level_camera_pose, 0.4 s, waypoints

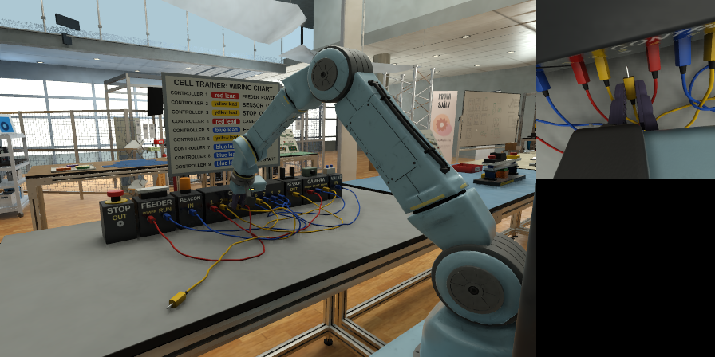R -100 230 894, -26 89 37, 82 1 57, 12. Base. Camera 293, 0 17 99, 100 1 0
R475558473474589537582501557012 B500500500

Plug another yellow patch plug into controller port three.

R474558475475590537582500557000
